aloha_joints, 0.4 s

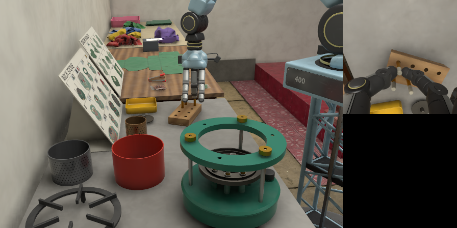R joints 81 36 11 121 -8 26 -119, 236 -507 86, 4 5 -100, 60 80 6, 5, tips 0 -16 175, 30 122 160, 0 12 178, -30 120 161. Torso joints 507. Base. Camera 966 553 540, -46 -79 -39, -86 51 -3
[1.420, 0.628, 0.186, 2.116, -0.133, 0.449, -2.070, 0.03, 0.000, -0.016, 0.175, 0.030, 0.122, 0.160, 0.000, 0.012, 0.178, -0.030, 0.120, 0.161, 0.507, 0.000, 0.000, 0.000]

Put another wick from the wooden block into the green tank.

[1.426, 0.604, 0.194, 2.119, -0.129, 0.470, -2.073, 0.00, 0.000, -0.003, 0.170, 0.030, 0.110, 0.168, 0.000, -0.008, 0.169, -0.030, 0.110, 0.169, 0.507, 0.000, 0.000, 0.000]
